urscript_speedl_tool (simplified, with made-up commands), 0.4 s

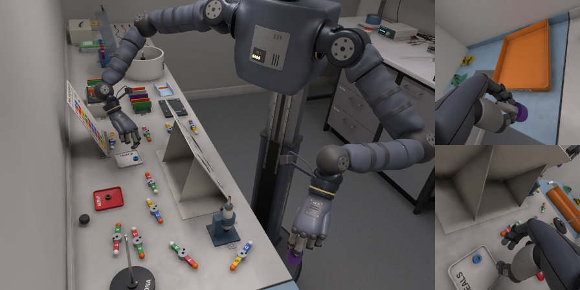R -299 797 1131, 0 100 0, 79 0 -61, 30, tips 15 24 124, 24 69 125, 6 69 125, -10 40 66, -22 39 59. L 229 665 549, 0 100 0, 46 0 89, 10, tips 15 -33 124, 23 -57 125, 6 -58 125, -10 -43 56, -22 -42 51. Base. Camera 902, 3 57 82, 100 -6 0

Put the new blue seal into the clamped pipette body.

right: speedl(in_tool([0.040, -0.015, 0.087, -0.01, -0.01, 0.69]), a=5)
right: rq_move(176)
right: set_thumb([0.000, 0.000, 0.000])
right: set_index([0.000, 0.000, 0.000])
right: set_middle([0.000, 0.000, 0.000])
right: set_ring([0.000, 0.000, 0.000])
right: set_little([0.000, 0.000, 0.000])
left: speedl(in_tool([0.000, 0.000, 0.000, 0.00, 0.00, 0.00]), a=5)
left: rq_move(255)
left: set_thumb([0.000, 0.000, 0.000])
left: set_index([0.000, 0.000, 0.000])
left: set_middle([0.000, 0.000, 0.000])
left: set_ring([0.000, 0.000, 0.000])
left: set_little([0.000, 0.000, 0.000])
set_base([0.000, 0.000, 0.000])
